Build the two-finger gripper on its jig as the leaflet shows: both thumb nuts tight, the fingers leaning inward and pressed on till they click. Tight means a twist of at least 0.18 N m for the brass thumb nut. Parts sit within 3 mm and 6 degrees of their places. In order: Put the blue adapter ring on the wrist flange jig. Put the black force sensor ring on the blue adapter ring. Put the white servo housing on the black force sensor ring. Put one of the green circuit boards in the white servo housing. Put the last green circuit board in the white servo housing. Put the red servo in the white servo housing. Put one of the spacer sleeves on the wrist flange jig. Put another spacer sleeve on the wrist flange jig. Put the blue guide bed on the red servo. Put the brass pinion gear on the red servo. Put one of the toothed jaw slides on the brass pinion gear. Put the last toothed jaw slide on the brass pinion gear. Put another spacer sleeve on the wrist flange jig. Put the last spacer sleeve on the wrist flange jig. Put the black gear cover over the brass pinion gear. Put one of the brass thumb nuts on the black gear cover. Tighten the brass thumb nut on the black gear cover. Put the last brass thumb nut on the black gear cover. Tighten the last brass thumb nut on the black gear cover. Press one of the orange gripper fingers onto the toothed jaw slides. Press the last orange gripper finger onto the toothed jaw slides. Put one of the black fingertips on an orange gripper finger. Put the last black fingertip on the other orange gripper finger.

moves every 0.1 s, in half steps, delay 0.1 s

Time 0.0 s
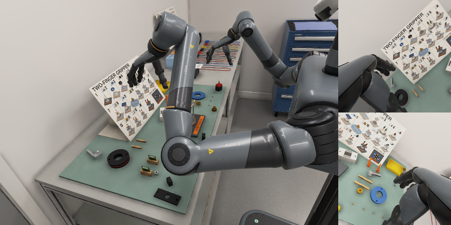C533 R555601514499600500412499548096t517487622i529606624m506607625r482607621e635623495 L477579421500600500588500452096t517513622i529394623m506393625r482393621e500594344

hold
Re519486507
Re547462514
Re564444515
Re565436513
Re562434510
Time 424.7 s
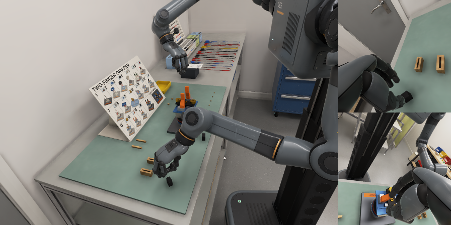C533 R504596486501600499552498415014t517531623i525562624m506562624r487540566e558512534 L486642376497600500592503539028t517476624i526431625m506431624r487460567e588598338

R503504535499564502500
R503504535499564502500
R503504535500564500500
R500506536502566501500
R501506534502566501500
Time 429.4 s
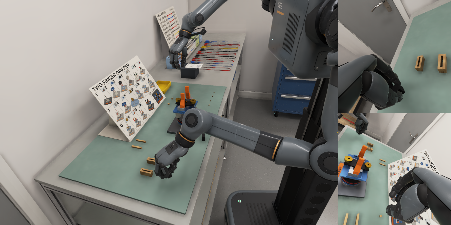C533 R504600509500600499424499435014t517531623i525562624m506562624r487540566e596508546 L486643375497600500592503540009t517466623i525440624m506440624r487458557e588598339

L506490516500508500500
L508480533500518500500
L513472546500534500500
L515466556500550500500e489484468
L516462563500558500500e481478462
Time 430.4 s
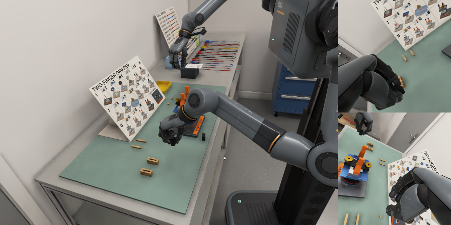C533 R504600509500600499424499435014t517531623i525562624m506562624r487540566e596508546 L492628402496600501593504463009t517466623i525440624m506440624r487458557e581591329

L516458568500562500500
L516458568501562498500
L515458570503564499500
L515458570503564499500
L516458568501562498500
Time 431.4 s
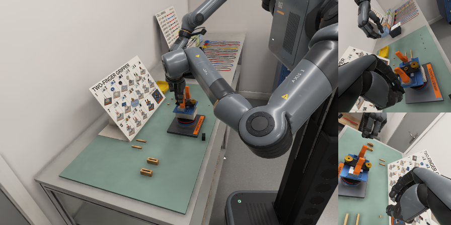C533 R504600509500600499424499435014t517531623i525562624m506562624r487540566e596508546 L502604442499600503493503400009t517466623i525440624m506440624r487458557e541572340

L515468565501552498500
L515478556500540500500
L510502534500522500500
L505520513
L501516503
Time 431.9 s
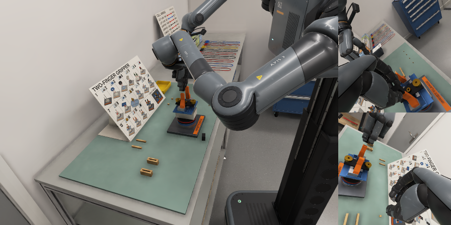C533 R504600509500600499424499435014t517531623i525562624m506562624r487540566e596508546 L505601454501600503463503407009t517466623i525440624m506440624r487458557e533567353

L499506497
L501500498502500501500
L500500500
hold
hold
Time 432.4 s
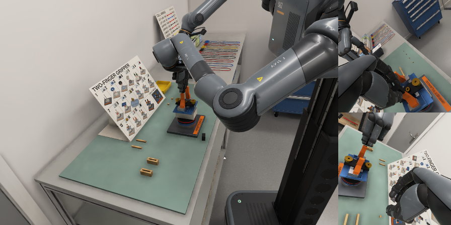C533 R504600509500600499424499435014t517531623i525562624m506562624r487540566e596508546 L505603454500600504463503407009t517466623i525440624m506440624r487458557e533568353

L500506500500502500500
L500512500503504499500
L500514500
L500512500
hold
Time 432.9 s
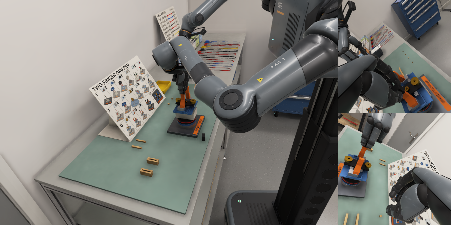C533 R504600509500600499424499435014t517531623i525562624m506562624r487540566e596508546 L505605454501600505461505408009t517466623i525440624m506440624r487458557e534569353

L500502500
hold
hold
L500512500499498502500
L502524501497496501500
L502524501
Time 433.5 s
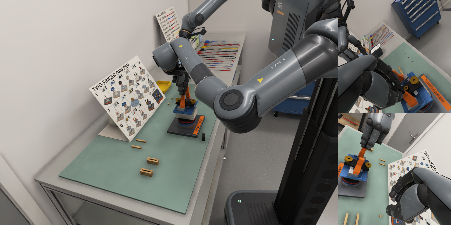C533 R504600509500600499424499435014t517531623i525562624m506562624r487540566e596508546 L505607454500600504462504408009t517466623i525440624m506440624r487458557e534570353

L500518500
L500510500
hold
hold
hold
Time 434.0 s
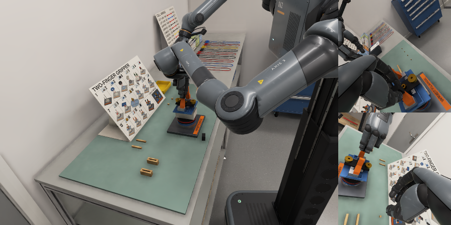C533 R504600509500600499424499435014t517531623i525562624m506562624r487540566e596508546 L505610454500600504463503407009t517466623i525441624m506441624r487458557e535571354

Rt500499500i500502501
Rt499490502i501512503m500494496
Rt499474502i502526503m500482477
Rt500466500i503535499m500483462
Rt501467496i503529496m500491463
Rm500500476
Rm500501489
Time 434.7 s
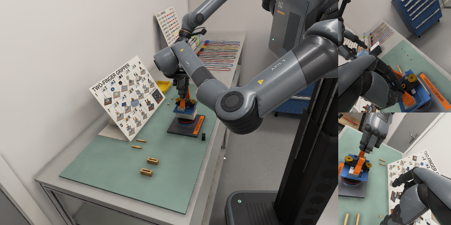C533 R504600509500600499424499435057t517497624i528599625m506543586r487540566e596508546 L505610454500600504463503407009t517466623i525441624m506441624r487458557e535571354

hold
Rt500499500
hold
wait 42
Lt502485495i499508498m500506498r500499500
Lt501494498i500503499m500502499
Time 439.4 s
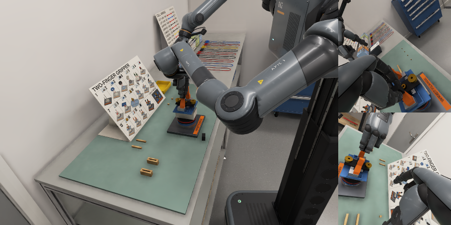C533 R504600509500600499424499435071t517487622i529605624m506544575r487540566e596508546 L505610454500600504463503407009t517467623i525440625m506441624r486458557e535571354

Lt500501500i500499500m500499500r500501500
Lt500501500r500501500
Lt500502500i500498500m500498500
Lt500502500i500498500m500498500
Lt500502500i500497500m500497500
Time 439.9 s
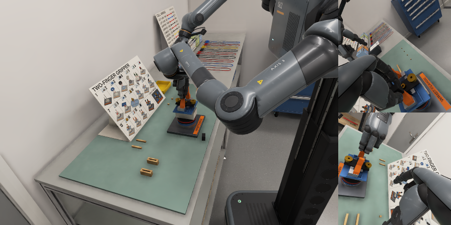C533 R504600509500600499424499435071t517487622i529605624m506544575r487540566e596508546 L505611454500600503463503407014t517469623i525438625m506438624r487458557e535571354

Lm500498500r500500502
R501498498t500508502i500494502 L501496498i500498500r500501505
R510500485500492500500t500514502i499487502 L500478500t500501500m500499500r500502506
R521502470500482500500t500517501i499485501 L499456497r500501506
R529504458500466500500t500512500i499490500 L498446472500492500500r500500505
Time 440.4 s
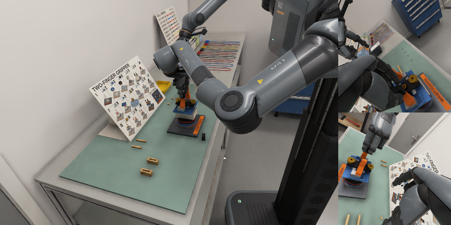C533 R506600507500600499427499431055t517498624i528595626m506544575r487540566e596508546 L505608454500600504463503407019t516471623i525435625m506436624r487460562e535570354

R531504450500448500500t500510500i499491500 L494446444500484500500
R533504445500440500500t500512500i499490500e467494495 L491464418500476500500r500500502
R534504443498436499500t500513500i499490500 L487482398499470497500
R534502443498434499500i499490500 L486496391499468497500
R536504444498434499500t500500499i500497499m500500499 L487500394498468499500
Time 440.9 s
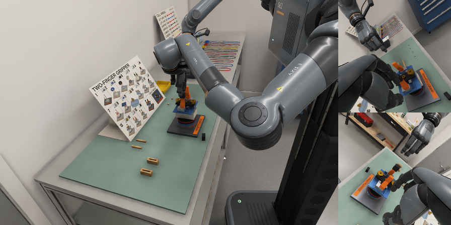C533 R516601491499600499477499403026t517518624i526577625m506544575r487540566e588507545 L502598431500600504486504401019t516471623i525435625m506435624r487460567e542568332

R535504446500434500500t500510498i499487497m500500497r500500498 L489502395498468499500
R533506445500436500500t499500500i500497500m500500499r500500501 L489504395498468499500
R532506442498434499500t500503500i500496500r500500501 L487504394498468499500
R529504441498434499500t500497501i500503501m500500502e432500476 L487504394498468499500
R525506439500436500500m500500501 L488504392498468499500
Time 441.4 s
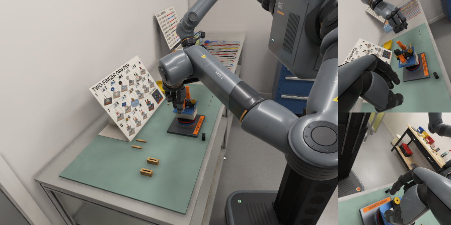C533 R525602476499600498539499408019t517521623i526570625m506544574r487540567e573508541 L499598402499600503517503402019t516471623i525435625m506435624r487460567e561564312

R522506440501436498500 L487504394498468499500
R521506439501434498500i500501500 L487502394498468499500
R514506438500436500500e422510451 L488502396498468499500
R509506435500436500500e417512438 L489504395498468499500
R503506435500436500500e420514430 L487504394498468499500
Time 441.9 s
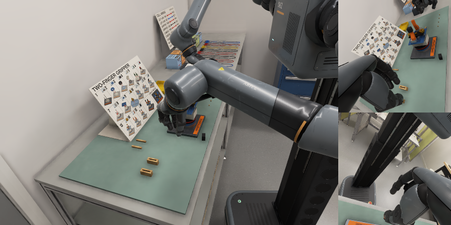C533 R530604459501600499585499448022t517519624i526572625m506544575r487540567e551511528 L496599373499600502546502411019t516471623i525435625m506435624r487460567e579554299

R496508434500436500500e424518423 L487504398498470499500e552474481
R490512438500436500500e430522415 L489504408499472497500
R486520442501436498500e438528412 L491502427498480499500
R485530448501436498500e446534409 L494500448498490499500
R488544456500436500500e458534413 L496500471498496499500
